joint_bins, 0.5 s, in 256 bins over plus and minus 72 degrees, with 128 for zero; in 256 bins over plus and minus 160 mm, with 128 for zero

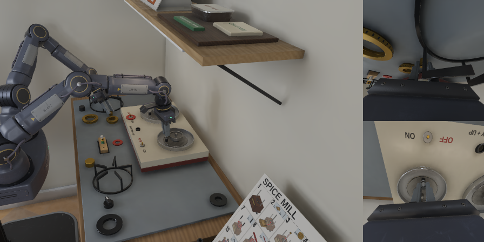R joints -24 68 -47 39 25 76 -12, 682 -125 130, 12 2 -99, -18 98 0, 10. L joints 52 35 30 103 3 29 -86, 491 313 36, 38 -45 -81, 77 64 0, 20. Torso joints 474. Base. Camera 348 -1190 827, 31 81 -50, 94 -33 4

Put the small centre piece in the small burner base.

128 129 128 129 128 126 128 1 128 128 128 128 128 128 128 32 128 128 128 128
